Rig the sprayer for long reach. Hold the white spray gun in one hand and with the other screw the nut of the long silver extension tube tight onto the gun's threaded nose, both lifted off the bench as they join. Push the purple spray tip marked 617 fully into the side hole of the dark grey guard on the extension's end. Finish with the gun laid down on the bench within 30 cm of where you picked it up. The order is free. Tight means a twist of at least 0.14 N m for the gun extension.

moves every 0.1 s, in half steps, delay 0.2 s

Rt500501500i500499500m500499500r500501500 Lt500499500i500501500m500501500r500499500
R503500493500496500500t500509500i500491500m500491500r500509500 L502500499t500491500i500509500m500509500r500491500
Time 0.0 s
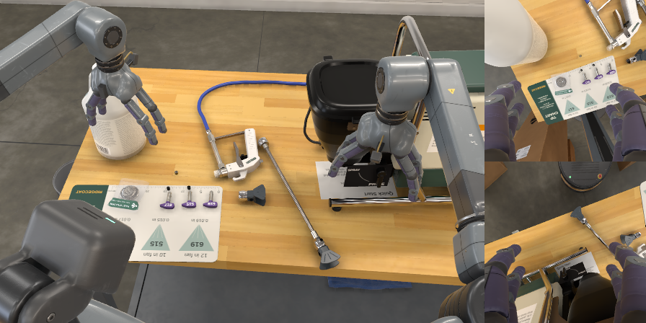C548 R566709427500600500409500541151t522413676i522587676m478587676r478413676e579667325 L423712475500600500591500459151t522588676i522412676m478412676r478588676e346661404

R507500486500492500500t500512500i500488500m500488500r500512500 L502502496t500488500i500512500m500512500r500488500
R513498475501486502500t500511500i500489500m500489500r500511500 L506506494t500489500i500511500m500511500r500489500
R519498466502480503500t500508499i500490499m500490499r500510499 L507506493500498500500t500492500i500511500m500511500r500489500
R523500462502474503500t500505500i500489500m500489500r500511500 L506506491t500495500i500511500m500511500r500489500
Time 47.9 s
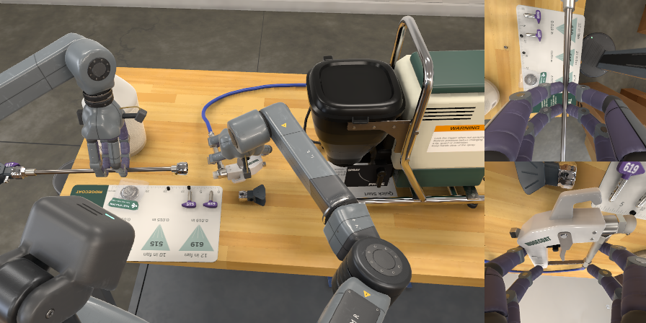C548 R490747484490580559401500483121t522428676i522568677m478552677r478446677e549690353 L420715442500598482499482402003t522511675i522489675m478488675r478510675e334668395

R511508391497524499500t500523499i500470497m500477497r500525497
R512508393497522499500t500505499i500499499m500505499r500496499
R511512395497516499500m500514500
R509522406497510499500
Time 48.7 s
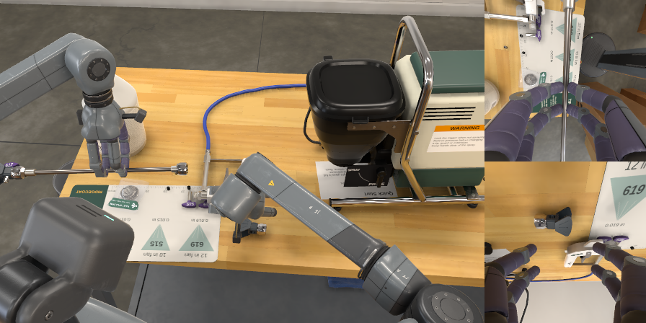C548 R494750442506580560400500510098t522441676i522559676m478559676r478441676e570691332 L420715442500598482499482402003t522511675i522489675m478488675r478511675e334668395

R500492500494470480500t500512500i500491500m500490500r500511500
R502492496489452469500t500513500i500489500m500488500r500513500
R506494494484438460500i500489500m500488500r500512500
R506498494483428456500i500489500m500489500r500505500
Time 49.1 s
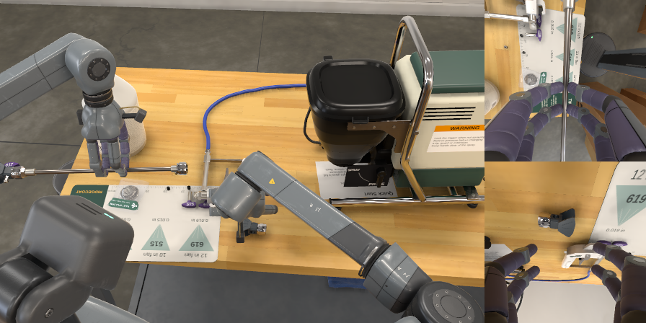C548 R494749442505581559400508498094t522444676i522557676m478557676r478443676e570690333 L420715442500598482499482402003t522511675i522489675m478488675r478510675e334668395

R505502497483422456500t500508499i500487499m500487499r500513499e500462512
R505504497482420457500t500504500i500495500m500496500r500505500
R507502496483420459500t500508499i500489498m500489498r500511499
R506504494485420462500t500500501i500502500m500502500r500499500
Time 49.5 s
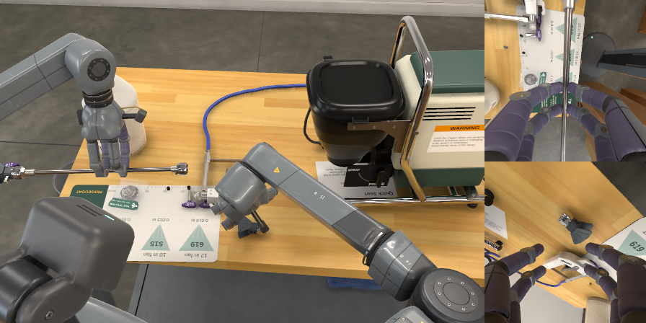C548 R495749441503586551422534447069t522455676i522543676m478542676r478455676e570682335 L420715442500598482499482402003t522511675i522489675m478488675r478511675e334668395

R504504495486420466500i500502500
R505504497484420468500r500496501e494466513
R503504498485420469500t500499500
R503502498486418471500
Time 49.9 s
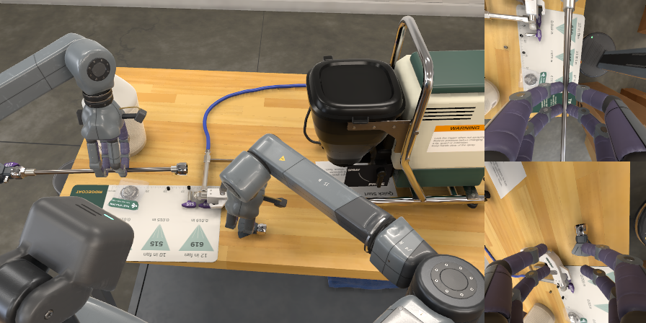C548 R496750439501591541479541411061t522459676i522539676m478539675r478461675e569677338 L420715442500598482499482402003t522511675i522489675m478488675r478511675e334668395

R505504497487418475500
R505504497488416477500
R505504497489416479500
R505504497488416482500
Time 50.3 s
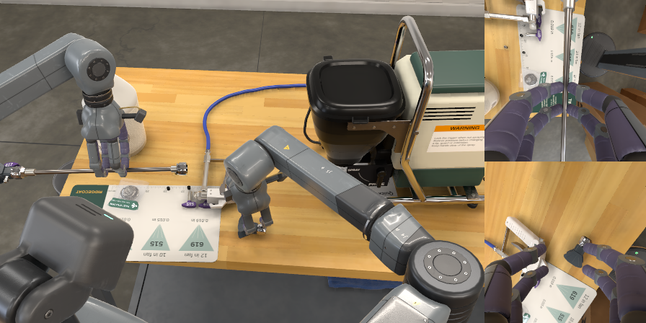C548 R496751439499595531544528415064t522458676i522541676m478541675r478458676e568672341 L419715442500598482499482402003t522511675i522489675m478488675r478511675e334668395

R503504498488414482500
R502506496490414485500
R502504496490414488500
R505504497489414490500
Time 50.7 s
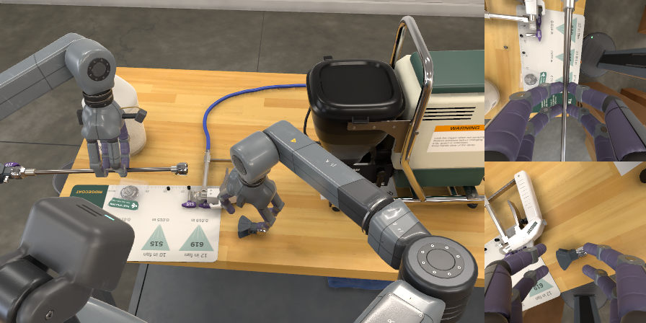C548 R497752438497598521590512458064t522458676i522541676m478541675r478458676e566672343 L420715442500598482499482402003t522511675i522489675m478488675r478511675e334668395

R505504497490414492500e487500513
R505506497491412494500
R505506497492412495500 Li501542474m501544469
R502506496493414500500
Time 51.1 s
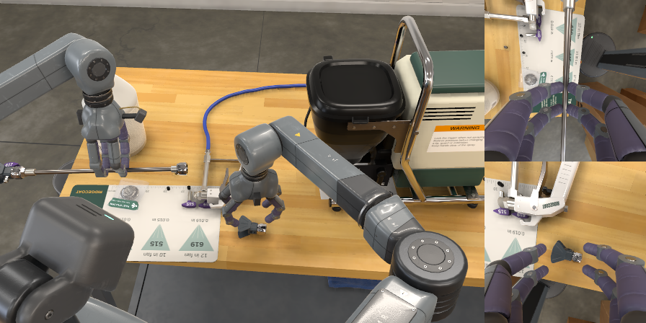C548 R498754437495599510598503522064t522458676i522541676m478541675r478458676e563672345 L420715442500598482499482402003t522511675i522489675m478488675r478511675e334668395

R502506496494414502500
R505506497495414503500
R507506496495420503500
R505506497495438503500
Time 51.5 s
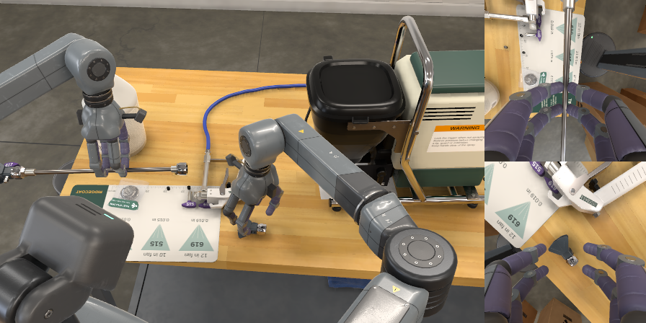C548 R499755436493600500563505578064t522458676i522541676m478541675r478458676e560674348 L420715442500598482499482402003t522511675i522489675m478488675r478511675e334667395

R502506496498460504500
R501502497499482503500
R502500499500496500500
hold
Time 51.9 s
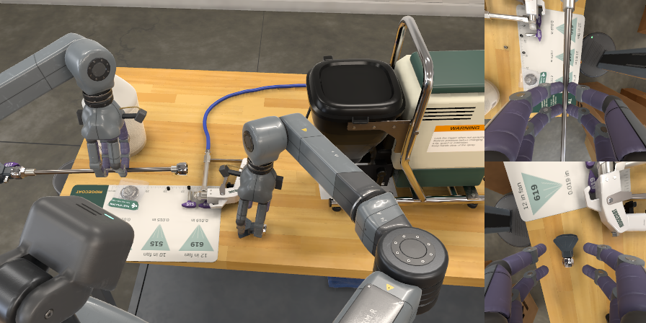C548 R499757435491599493520509598064t522458676i522541676m478541675r478458676e559676349 L420715442500598482499482402003t522511675i522489675m478488675r478511675e334667395

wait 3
R499498498
hold
R499500498
hold
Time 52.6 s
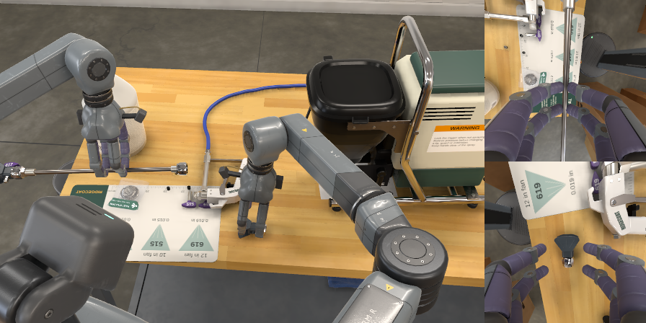C548 R499757435491599493518509598064t522458676i522541676m478541675r478458676e558676349 L420715442500598482499482402003t522511675i522489675m478488675r478511675e334667395

R500500500
Rt500501500i500499500m500500501r500501500
R501510502500498500500
R500526504500494500500m500499500
R499536503m500499500
R501536502500498500500t500502500i500499500m500498500r500502500
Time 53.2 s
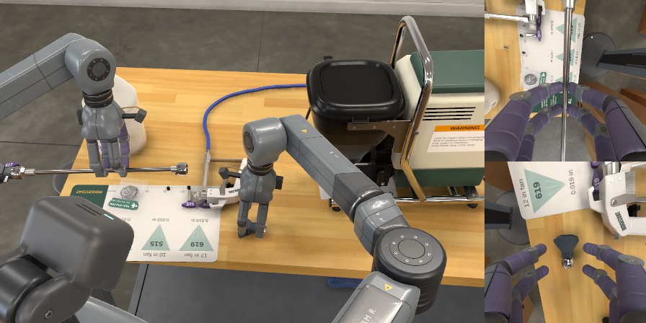C548 R500758436492599492517509598063t522459676i522541676m478541676r478459676e558676350 L420715442500598482499482402003t522511675i522489675m478488675r478511675e334667395

R503532501t500505500i500495500m500495500r500505500
R502522499t500505500m500495500r500505500
R499512498t500506500i500495500m500495500r500505500
R499504498t500506500i500495500m500495500r500505500
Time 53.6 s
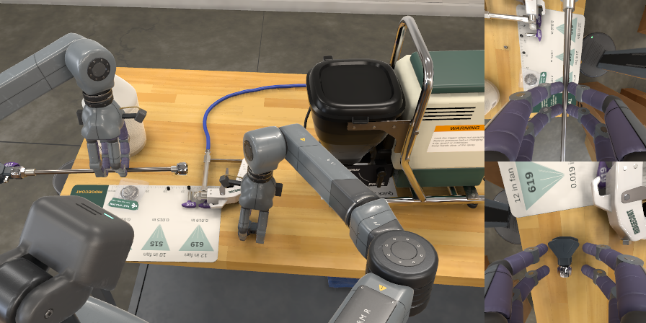C548 R500766436492599492515509598058t522462676i522539676m478538676r478462676e556680350 L420715442500598482499482402003t522511675i522489675m478488675r478511675e334667395

Rt500506500i500495500m500495500r500505500
Rt500506500i500495500m500495500r500505500
Rt500506500i500495500m500495500r500505500
Rt500506500i500495500m500495500r500505500
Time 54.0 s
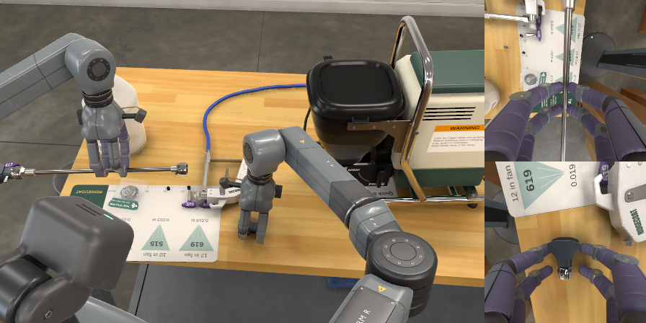C548 R499767436492599492515509598045t522469676i522533676m478533676r478467676e556680350 L420715442500598482499482402003t522511675i522489675m478488675r478511675e334667395

Rt500506500i500495500m500495500r500505500
Rt500506500i500495500m500495500r500505500
Rt500506500i500495500m500495500r500505500
Rt500503500i500495500m500495500r500505500
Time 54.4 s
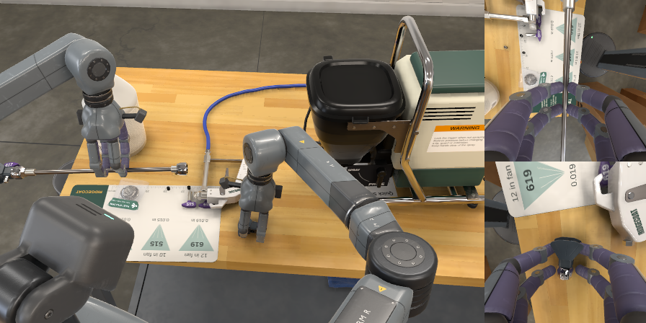C548 R499767436492599492515509598032t522476676i522527676m478527676r478473676e556680350 L420715442500598482499482402003t522511675i522489675m478488675r478511675e334667395

R500496500t500500499i500501500m500495500r500505500
R500492500i500501500m500495500r500501500
R500488500t500505499i500495499m500497499r500504499
R502482499t500510498i500488497m500491497r500509497
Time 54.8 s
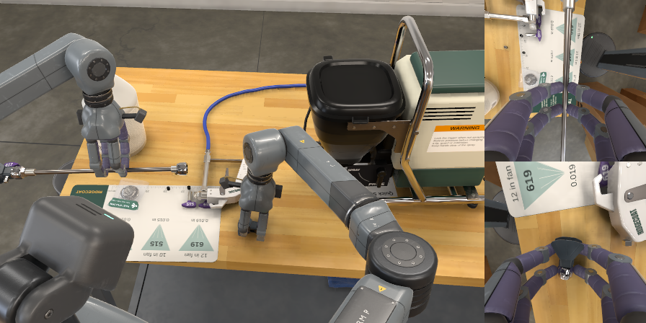C548 R500767436492599492515509598029t522478676i522526676m478523676r478477677e556680350 L420715442500598482499482402003t522511675i522489675m478488675r478511675e334667395

R502478499t500510497i500486496m500490496r500512496
R502474499m500489496r500512496
R499476498i500489497
Rm500489496r500512496 Li501541474m501544468r501460474
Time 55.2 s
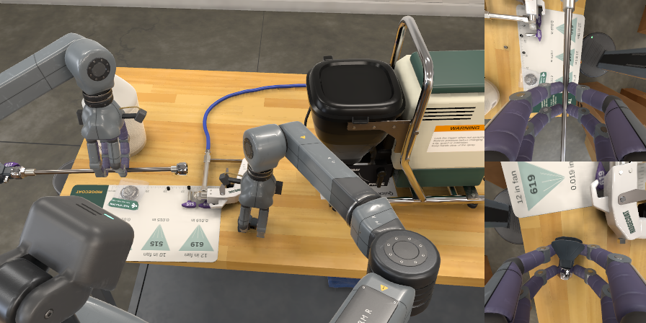C548 R500763436492599492515509598023t522481676i522523675m478522676r478478676e557679350 L420715442500598482499482402003t522511675i522489675m478488675r478511675e334667395

hold
R502500499t500508498m500488496
R502500499r500513495
Rt500508497i500489497
R502498499m500487495
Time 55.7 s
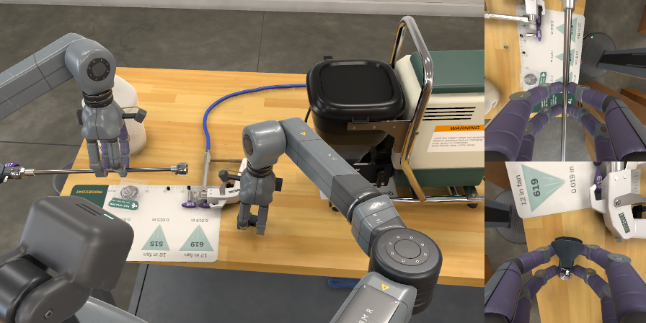C548 R499760436492599492515509598022t522481676i522523675m478522676r478478676e557678350 L420715442500598482499482402003t522511675i522489675m478488675r478511675e334667395

R500488500500506500500t500509497
R501478502501516497500i500488497m500486495r500514496
R502476506500534496500r500514495
R502478511498554494500e498478504
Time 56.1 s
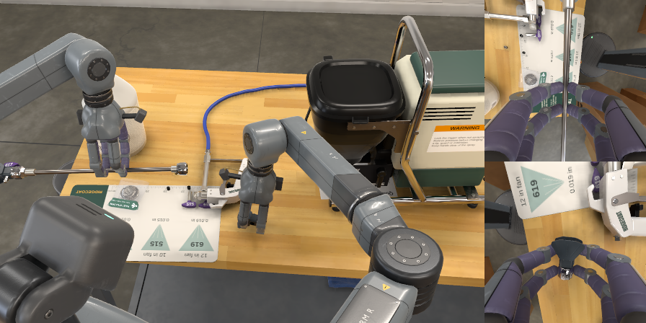C548 R500759436492599493519509598022t522482676i522523675m478522676r478478675e557677350 L420715442500598482499482402003t522511675i522489675m478488675r478511675e334667395

R504482517500566493500t500510496i500487496m500484494r500515494e496480505
R506488520500570493500
R506492520501572494500
R506496520501574494500
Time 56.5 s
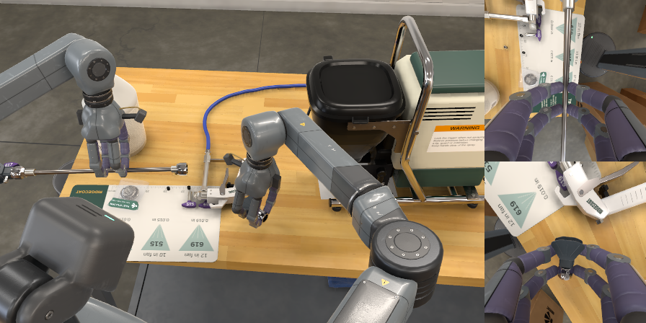C548 R500755439494600495558507581021t522482676i522522675m478522675r478478675e557674351 L420715442500598482499482402003t522511675i522489675m478488675r478511675e334668395

R505498518502574496500
R505500518502574496500
R505500518502574496500
R505500518502572496500
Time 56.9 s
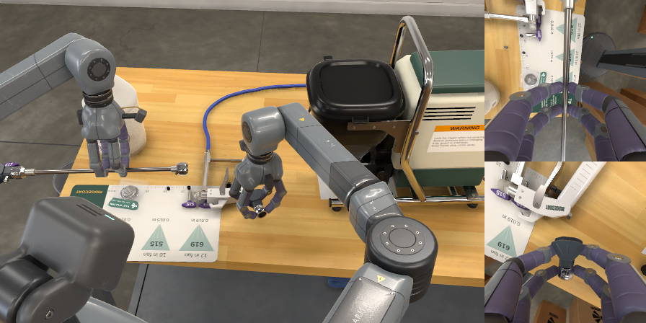C548 R502754444496600499593504537021t522482675i522522675m478522675r478478675e555673352 L420715442500598482499482402003t522511675i522489675m478488675r478511675e334668395

R505500518503572498500
R505498518504574500500
R506498517504574500500
R505500518504574500500
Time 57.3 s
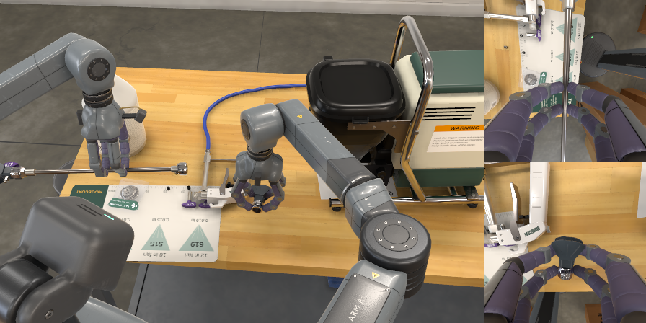C548 R503754448498600502598502482021t522482675i522522675m478522675r478478675e553673354 L420715442500598482499482402003t522511675i522489675m478488675r478511675e334668395

R505500518504574500500
R506500520504574500500
R505500523506572501500
R505504523507572503500
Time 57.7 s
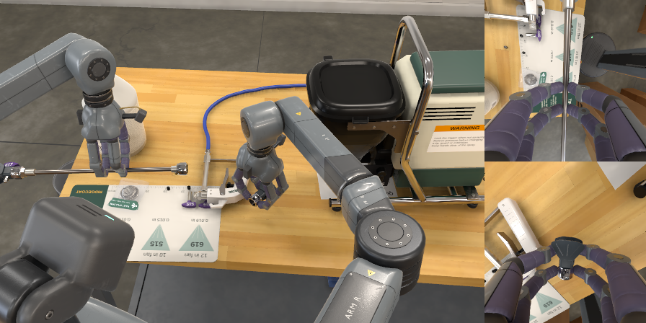C548 R504754453501600505573503432021t522482675i522522675m478522675r478478675e551672355 L420715442500598482499482402003t522511675i522489675m478488675r478511675e334668395

R507508522507570503500
R505514523506562501500
R505530523504538500500 Lt500471484i501541475m501544468r501460474
R504544521503514501500
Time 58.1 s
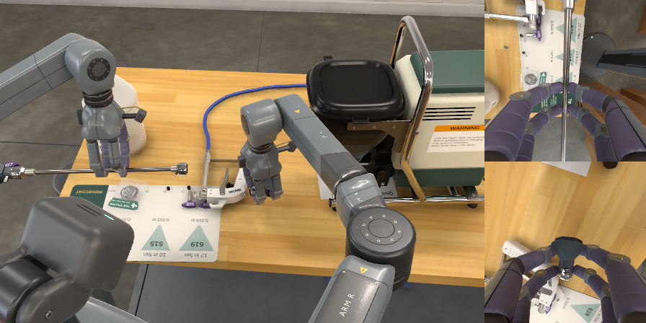C548 R505756458503600509528508404021t522482675i522522675m478522675r478478675e548673357 L420715442500598482499482402003t522511675i522489675m478488675r478511675e334668395

R503540515
R502528506
R501520502
R500514500t500507497i499490497m499487495r499512496
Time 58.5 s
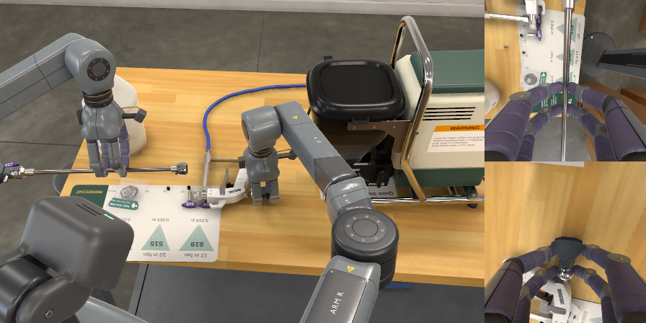C548 R506764463503600509516509402021t522482675i522522675m478522675r478478675e543677360 L420715442500598482499482402003t522511675i522489675m478488675r478511675e334668395

R500508500500500500500t500503499i500496499m500495498r500505498
Rt500499500i500501500m500501500r500499500
Rt500498500i500502500m500502500r500498500
Rt500497500i500503500m500503500r500497500
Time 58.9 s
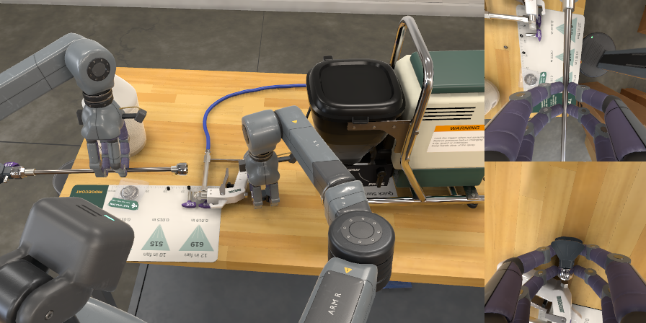C548 R506767463503599509516509402022t522481676i522522675m478522675r478478675e542679360 L420715442500598482499482402003t522511675i522489675m478488675r478511675e334668395

Rt500497500i500504500m500504500r500496500
Rt500487500i500513501m500511500r500489500
Rt500482500i500522501m500515500r500485500
Rt500485500i500523500m500512500
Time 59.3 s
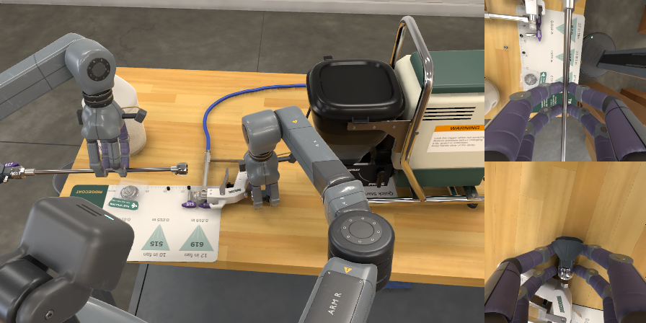C548 R506767463503599509516509402029t522477676i522525675m478526676r478474675e542679360 L420715442500598482499482402003t522511675i522489675m478488675r478511675e334668395

Ri500520500r500492500
Ri500514500
hold
Ri500505501
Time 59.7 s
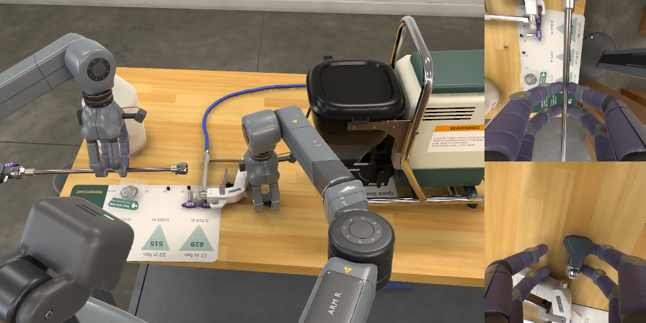C548 R506767463503599509516509402067t522461676i522547675m478539676r478461676e542679360 L420715442500598482499482402003t522511675i522489675m478488675r478511675e334668395

Ri500502501
Ri500500501
Ri500499501
Ri500498501
R500500500t500495500i500502501m500505500r500495500
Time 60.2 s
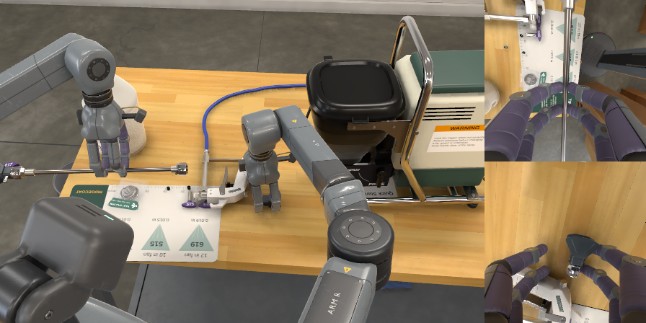C548 R506767463504600509516508402069t522460676i522549675m478540676r478460675e542679360 L420715442500598482499482402003t522511675i522489675m478488675r478511675e334668395

R500490500t500487500i500512501m500513501r500487501
R500476500t500479500i500523500m500521501r500479501
R500460500t500474500i500533497m500526500r500474500
R497450502500502500500t500475500i500538494m500528499r500471499
R489452505501510502500t500481500i500519498m500523499r500471498
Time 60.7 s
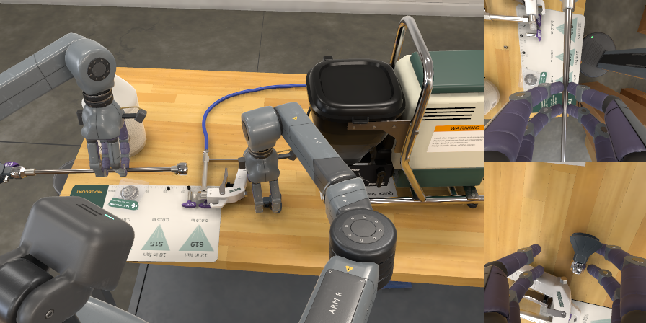C548 R506763463504600509516509402100t522444676i522563677m478554677r478446677e543678360 L420715442500598482499482402003t522511675i522489675m478488675r478511675e334668395

R481460507502522503500t500487500i500502501r500484499
R479472511500534504500t500491500i500492503r500495500
R479484511502542506500i500493502
R479492511502546506500t500499499e483492506
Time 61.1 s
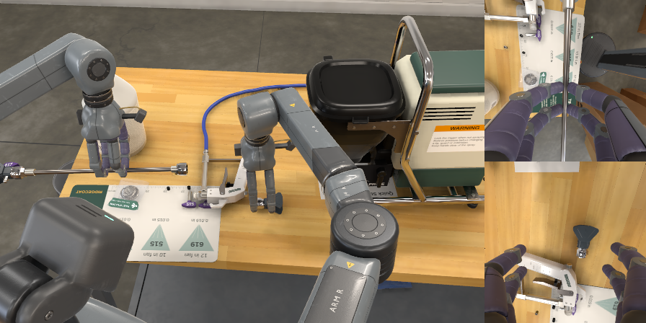C548 R503754464503599510504510401148t522420676i522587674m478581676r478416675e542673361 L420715442500598482499482402003t522511675i522489675m478488675r478511675e334668395

R480496510502546506500
R478498510503546508500
R480500510503546508500
R482500509500546507500
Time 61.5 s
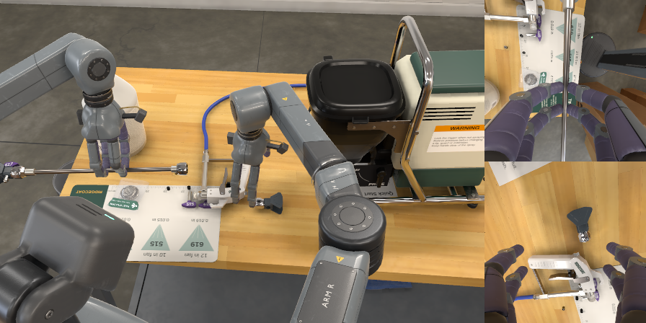C548 R498752467502599510469510405145t522418676i522582676m478581676r478418676e538672363 L420715442500598482499482402003t522511675i522489675m478488675r478511675e334668395

R482502509500546507500
R482502509502544506500
R481500507502544506500
R482500509501546509500
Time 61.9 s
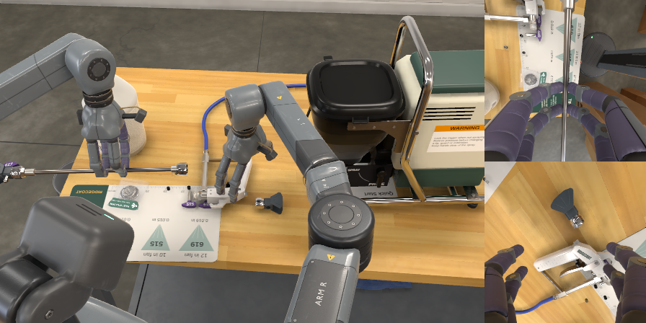C548 R494753469500599510437508423145t522418675i522582676m478581676r478418676e534673365 L420715442500598482499482402003t522511675i522489675m478488675r478511675e334668395

R482500509501546509500
R482500509500546507500
R480500510500546507500
R479500509500544507500
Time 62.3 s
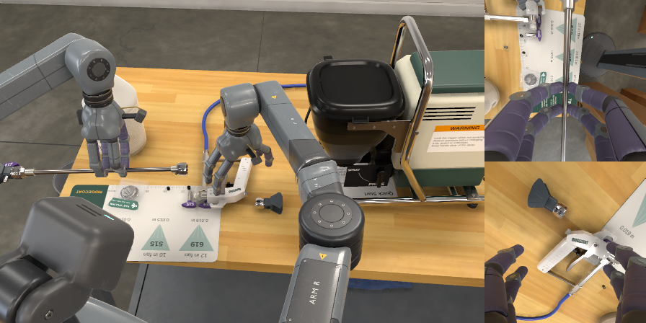C548 R490753472498599511414504449145t522418675i522582676m478581676r478418676e530674366 L420715442500598482499482402003t522511675i522489675m478488675r478511675e334668395

R480500510500544507500 Li501541475m501544467r501460474
R479502511500544507500
R478502510500540507500
R479500509500530504500
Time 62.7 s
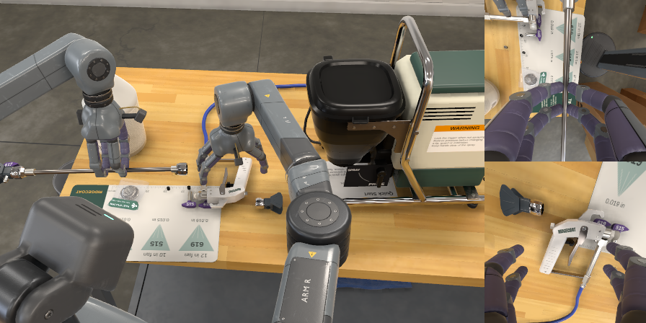C548 R485753474496599512402498482145t522418675i522582676m478581676r478418676e525675367 L420715442500598482499482402003t522511675i522489675m478489674r478511675e334668395

R485500507499520503500
R492500503499512503500
hold
hold
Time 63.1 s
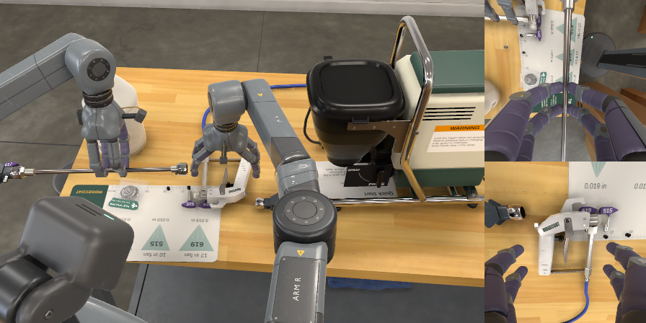C548 R481753476495599512400495503145t522418675i522582676m478581676r478418676e520675369 L420715442500598482499482402003t522511675i522489675m478489674r478511675e334668395

hold
hold
R506498484501490497500
R514498467500478496500
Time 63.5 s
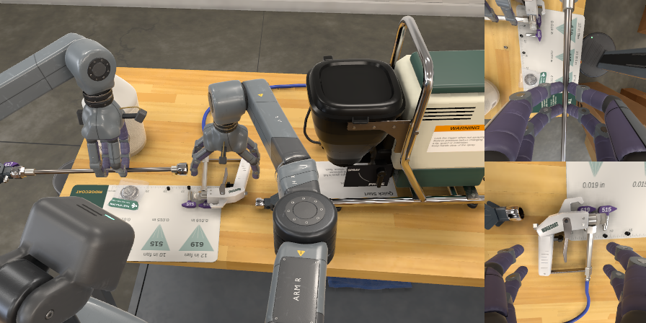C548 R481753476495599512400494504145t522418675i522582676m478581676r478418676e520676369 L420715442500598482499482402003t522511675i522489675m478489674r478511675e334668395

R525498453500464496500
R529496446497454495500
R530496443496448493500
R528496444496444493500
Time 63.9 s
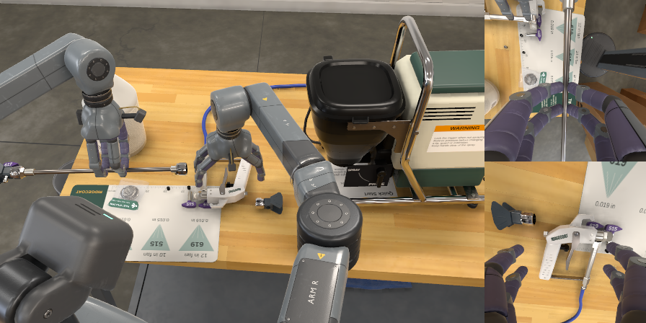C548 R485753468496599511401498484145t522418675i522582676m478581676r478418676e530674366 L419715442500598482499482402003t522511675i522489675m478489674r478511675e334668395

R525496446496442493500
R524496449496442493500
R526496448494444494500
R526496448495444496500
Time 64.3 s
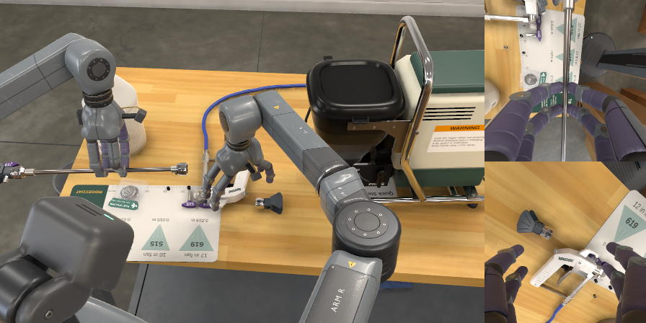C548 R491753456498600508417502444145t522418675i522582676m478581676r478418676e543673360 L420715442500598482499482402003t522511675i522489675m478489674r478511675e334668395

R527498447495444496500
R528498444493444497500
R529496438493442497500
R532498434493446497500
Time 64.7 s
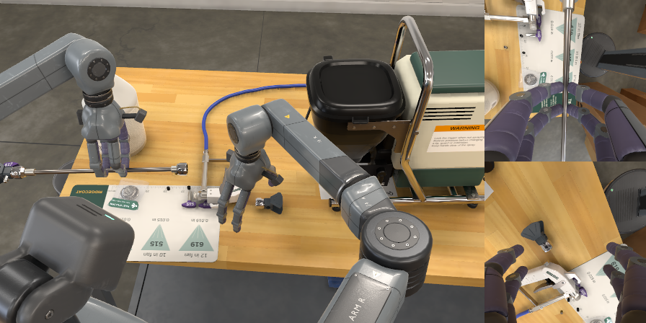C548 R497752444499600504449503414145t522418675i522582676m478581676r478418676e553671354 L420715442500598482499482402003t522511675i522489675m478489674r478511675e334668395

R532516432496462498500
R531534437497480499500 Lt500471483i501541475m501544468r501460474
R520546461 Li501541475m501544468r501460474
R507548486e502514496 Li501541475m501544468r501460474
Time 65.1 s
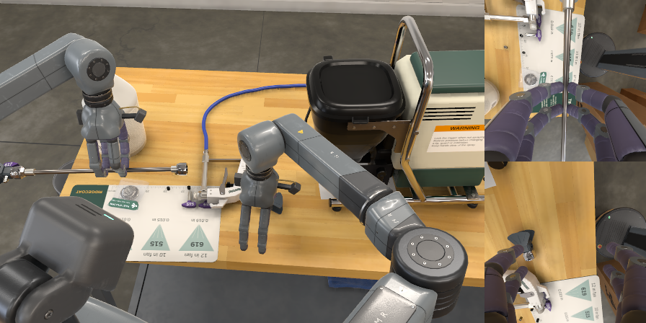C548 R504754430500600501481501402145t522418675i522582676m478581676r478418676e563670345 L420715442500598482499482402003t522511675i522489675m478489674r478511675e334668395

R501544497497500499500e493510507 Li501541475m501544467r501460474
R498532501 Li501541475m501544467r501460474
R499516506 Li501541475m501544467r501460474
R500502512 Li501541475m501544468r501460474
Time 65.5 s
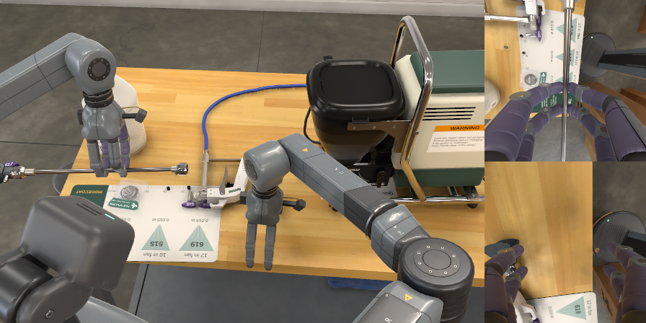C548 R505764427500600500483500401145t522418675i522582676m478581676r478418676e566673343 L420715442500598482499482402003t522511675i522489675m478489674r478511675e334667395

R500498514 Li501541475m501544468r501460474
R497498514 Li501541475m501544467r501460474
R494500513502498499500 Li501541475m501544467r501460474
R493500514 Li501541475m501544467r501460474
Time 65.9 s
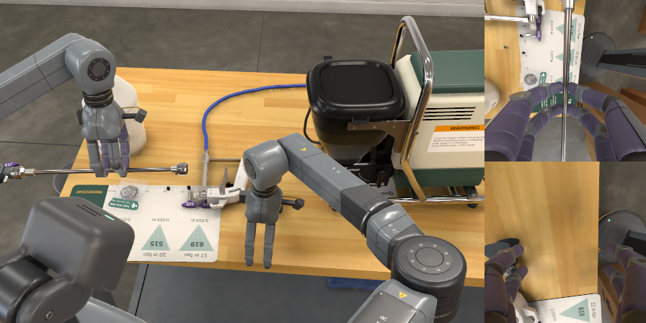C548 R505765429500600499483499401145t522418675i522582676m478581676r478418676e564675344 L420715442500598482499482402003t522511675i522489675m478489674r478511675e334668395

R495500515500498500500 Li501541475m501544468r501460474
R497498514 Li501541475m501544468r501460474
R496498512 Li501541475m501544467r501460474
R494500513 Li501541475m501544467r501460474
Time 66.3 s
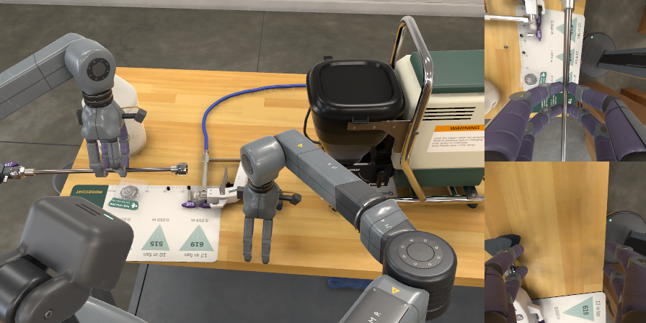C548 R504765433500600499484500401145t522418675i522582676m478581676r478418676e561675347 L420715442500598482499482402003t522511675i522489675m478489674r478511675e334668395

R493500514500498500500 Li501541475m501544467r501460474
R496498512 Li501541475m501544468r501460474
R498496501 Li501541475m501544468r501460474
R500494493 Li501541475m501544467r501460474
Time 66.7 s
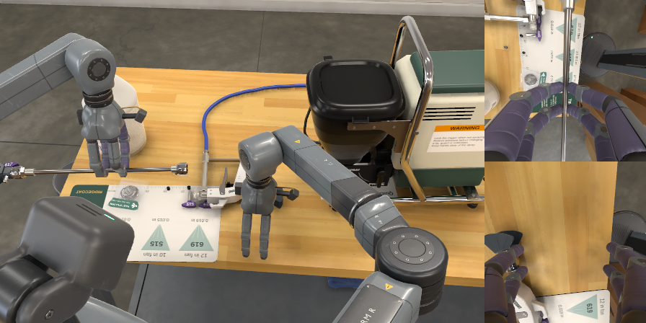C548 R503765436500600499485499401145t522418675i522582676m478581676r478418676e559675349 L420715442500598482499482402003t522511675i522489675m478489674r478511675e334668395

R501486490 Li501541475m501544467r501460474
R501478490 Li501541475m501544467r501460474
R501484494 Li501541475m501544468r501460474
R501494497 Li501541475m501544468r501460474
